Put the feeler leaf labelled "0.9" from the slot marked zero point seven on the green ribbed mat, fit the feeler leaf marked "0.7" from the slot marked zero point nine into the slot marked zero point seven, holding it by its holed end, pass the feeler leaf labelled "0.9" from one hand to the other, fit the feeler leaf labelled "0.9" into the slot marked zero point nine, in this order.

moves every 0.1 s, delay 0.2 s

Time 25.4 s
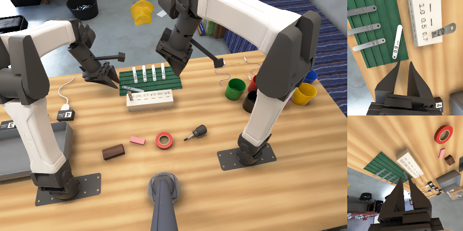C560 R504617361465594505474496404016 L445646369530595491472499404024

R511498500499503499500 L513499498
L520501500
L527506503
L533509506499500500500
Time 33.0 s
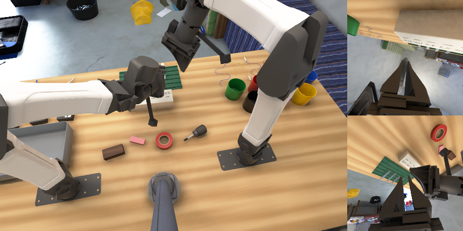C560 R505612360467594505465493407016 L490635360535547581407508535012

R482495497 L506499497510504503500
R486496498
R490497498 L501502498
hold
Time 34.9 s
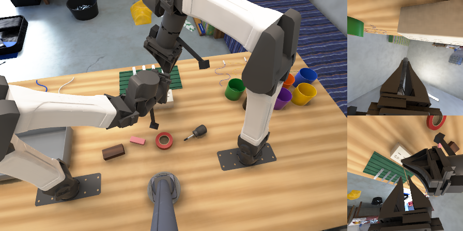C560 R493616359467594506460492409016 L494633359539534586409497542012

R497510501
hold
R500504500
hold
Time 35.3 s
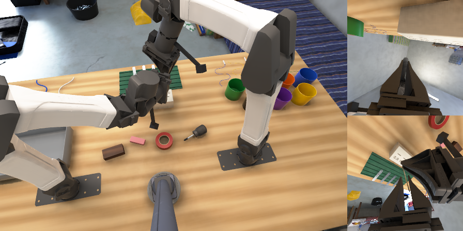C560 R491620359467594506460492409016 L494633359539534586409497542012

hold
hold
R500502501500500499484
hold
hold
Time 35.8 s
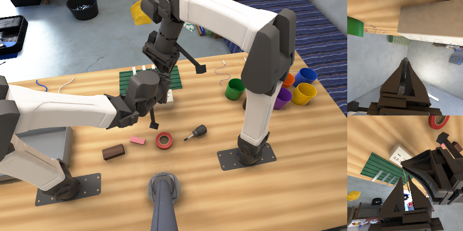C560 R491620359467594506460491409016 L494633359539534586409497542012

R499501498499501500500
hold
hold
hold
hold
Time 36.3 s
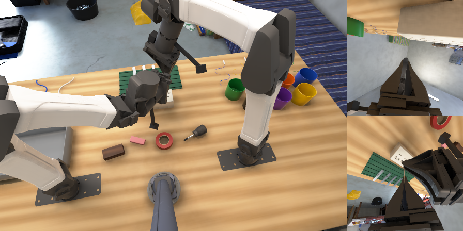C560 R491620360468594506460493409000 L494634359539534586409497542012

L500502499500500500515
hold
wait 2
L499502497
L497501493
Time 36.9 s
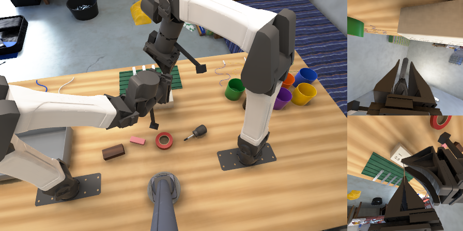C560 R491621360468594506460493409000 L494634359539534586409497542027

L493499488500500501500
L488496484
L480493482499500502500
L469491483496500504500
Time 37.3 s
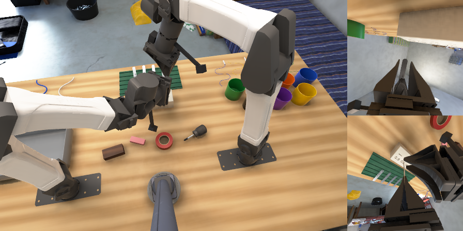C560 R491621360468594506460493409000 L492634356538535585409496542027

R498502498499500500500 L459489486493500506500
R498503498499497500500 L447489488490500508500
R498505497499493500500 L440491489488500508500
R499507497499488500500 L438493487487501507500
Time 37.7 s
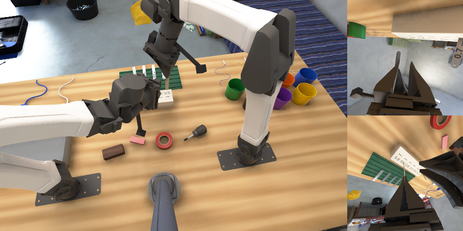C560 R491621360468594506460493408000 L482630350537540584410494543027

R499510497499485499500 L441494486488501504500
R498511497499483499500 L443495487488501502500
R499511497499482499500 L451497489490501500500
R500510496499482499500 L464498492493501499500
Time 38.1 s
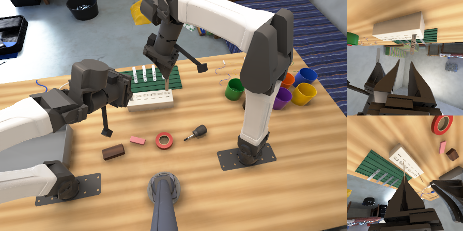C560 R491622359467594503471492405000 L461628347533555577410492544027

R500509496499482498500 L479499495496501499500
R500510496499481498500
R499510497498483499500
R498509500499486499500 L500497500500500500500
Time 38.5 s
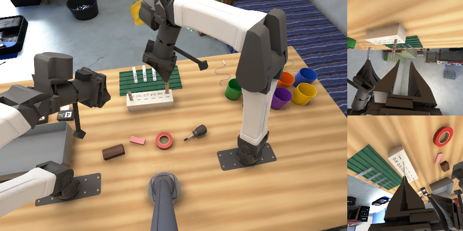C560 R490626358469595494497492400000 L443628343533564569411498545027

R498509501499490499500
R498508502500494500500 L499498500
R498507502
R499506502
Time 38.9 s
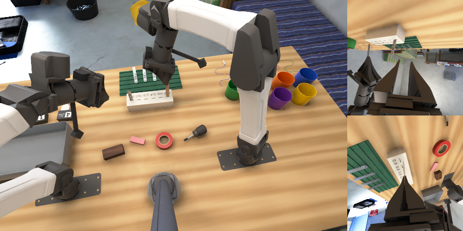C560 R490629358472595487515491401000 L442628343533565568411498545027

R499505500499499500500
hold
hold
hold
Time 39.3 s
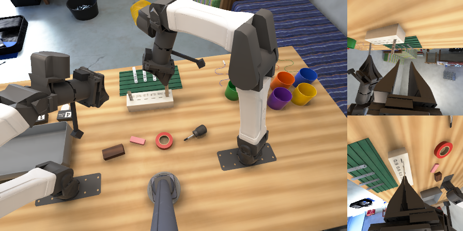C560 R490631359472595487518492402000 L442627343533565569411498545027

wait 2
R501506501498499500500
R503509502
R502509502
R501508501499500500500
R500508501
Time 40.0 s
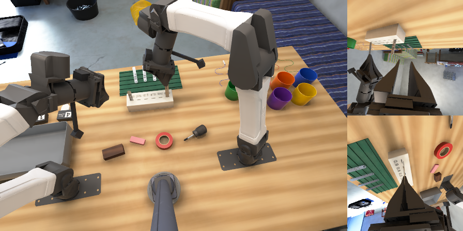C560 R490632359472595486519491402000 L442627343533565569411498545027

R500509502
R499509504
R499508505
R499508507
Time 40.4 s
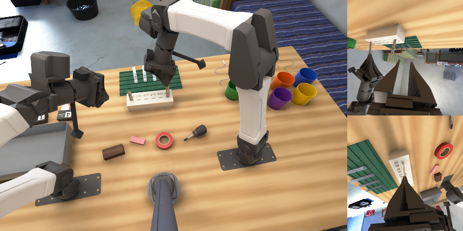C560 R491633360472595485519490402000 L442627343533565569411498545027

R498508509
R498508510
R498508512
R497508513
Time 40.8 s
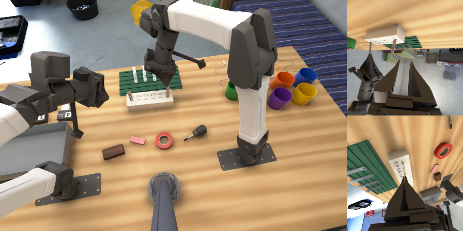C560 R491633360472594484518489402000 L442627343533565569411498545027

R497507515
R497507516
R497506517
R497505518
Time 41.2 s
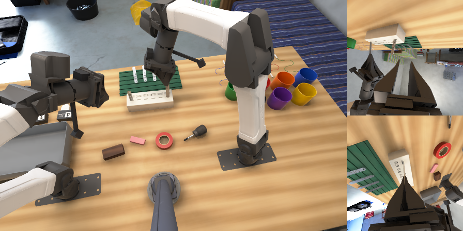C560 R491633360472594482518486403000 L442627343533565569411498545027

R497505516507499501500
R498505509510499501500
R499506503514500502500
R500507500515500502500
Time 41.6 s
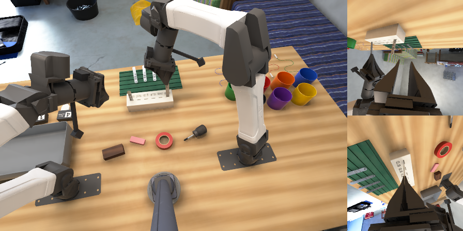C560 R491633362472594481519486403000 L442627343533565569411498545027

R500505496514500501500
R500506495510500500500
R501506496507500500500
R501503497
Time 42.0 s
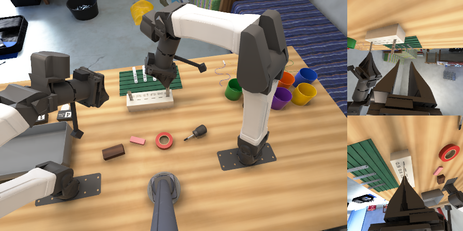C560 R491634359470595495519501402000 L442627343533565569411498545027

hold
hold
R502501499
R502503499
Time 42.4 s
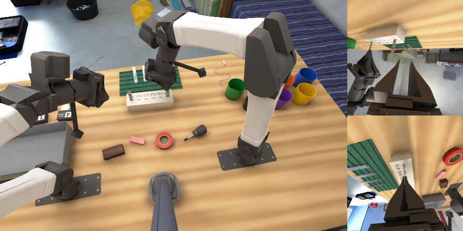C560 R490636358469595500519507402000 L442627343533565569411498545027

R501507498
R501510499
R501511499
R500510499
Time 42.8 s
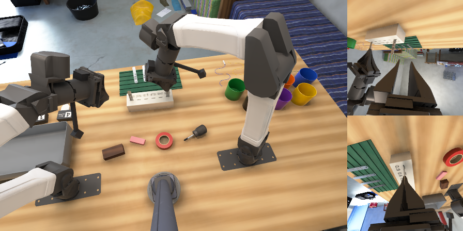C560 R490637358469595500519507402000 L442627343533565569411498545027

R500509500
R501508500
R501507500
R500506499
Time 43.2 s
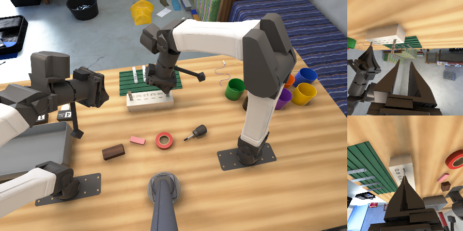C560 R490641358469595501519507402000 L442627343533565569411498545027

hold
R501506500
hold
hold
R501506500500500499520
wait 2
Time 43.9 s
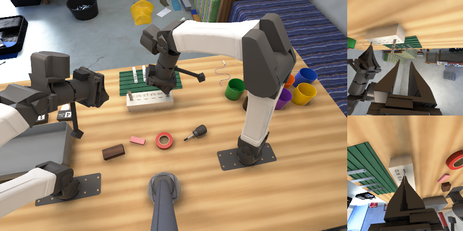C560 R490642358469595501519507402001 L442627343533565569411498545027

hold
R501504500
R502501500
R504494499
R506484499
R508474501
R510468504
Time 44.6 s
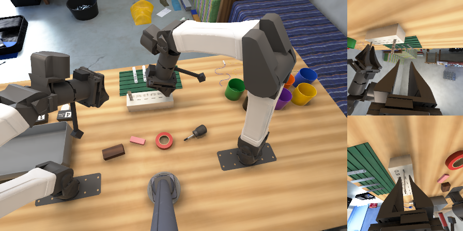C560 R491641358470595500519506402020 L442627343533565569411498545027

R516468506
R522470506
R529475506
R534479506500499500500
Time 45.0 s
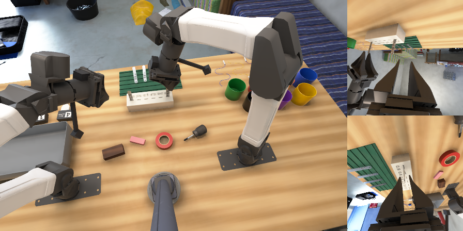C560 R495631359470595501519507402020 L442627343533565569411498545027

R534484506
R527490505
R517495503
R509499500
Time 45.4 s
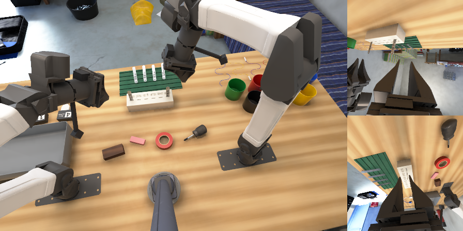C560 R508624361471596501519506402020 L442627343533565569411498545027

hold
hold
hold
hold
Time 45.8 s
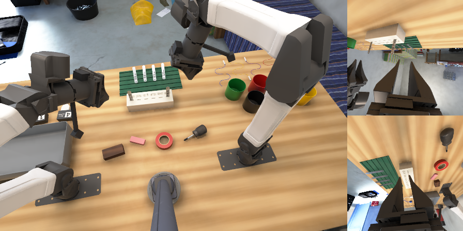C560 R512623362470596501520507402020 L442627343533565569411498545027

hold
hold
hold
hold
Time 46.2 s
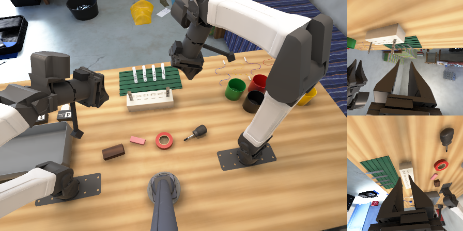C560 R512623362470596501520507402020 L442627343533565569411498545027

hold
hold
hold
hold
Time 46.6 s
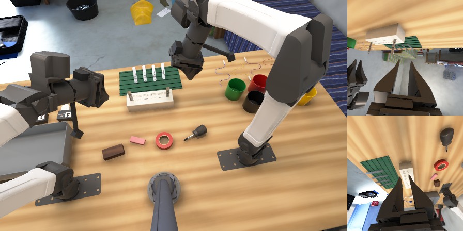C560 R512623362470596501520507402020 L442627343533565569411498545027

done
